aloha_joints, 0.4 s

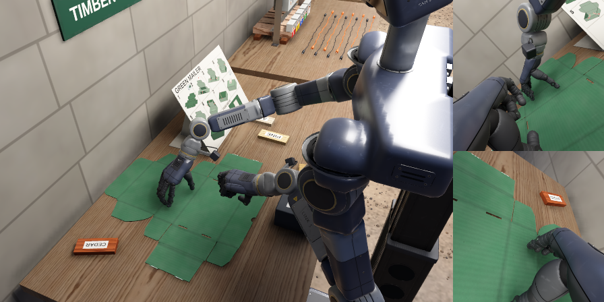R joints 16 57 -81 53 84 -47 -45, 563 10 875, 0 1 -100, 35 94 1, 91, tips 15 -7 125, 21 98 127, 4 101 126, -12 102 122, -28 101 104. L joints -15 -19 -32 121 -49 -58 45, 369 26 974, 38 -3 -92, -92 8 -38, 27, tips 16 -17 107, 16 -76 108, 6 -44 74, -10 -40 66, -21 -39 60. Torso joints 685. Base. Camera 50 733 1767, 33 -70 -63, -91 -42 -1
[-0.270, -0.323, -0.553, 2.111, -0.849, -1.019, 0.778, 0.28, 0.016, -0.017, 0.107, 0.016, -0.076, 0.108, 0.006, -0.044, 0.074, -0.010, -0.040, 0.066, -0.021, -0.039, 0.060, 0.284, 0.988, -1.409, 0.932, 1.461, -0.820, -0.778, 0.95, 0.015, -0.007, 0.125, 0.021, 0.098, 0.127, 0.004, 0.101, 0.126, -0.012, 0.102, 0.122, -0.028, 0.101, 0.104, 0.685, 0.000, 0.000, 0.000]

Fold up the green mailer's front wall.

[-0.249, -0.361, -0.536, 2.007, -0.682, -1.071, 0.737, 0.28, 0.016, -0.017, 0.107, 0.016, -0.076, 0.108, 0.006, -0.043, 0.075, -0.010, -0.040, 0.067, -0.021, -0.039, 0.060, 0.240, 0.962, -1.407, 0.831, 1.516, -0.769, -0.865, 0.97, 0.015, -0.008, 0.124, 0.022, 0.103, 0.125, 0.004, 0.102, 0.125, -0.013, 0.102, 0.122, -0.028, 0.101, 0.104, 0.685, 0.000, 0.000, 0.000]
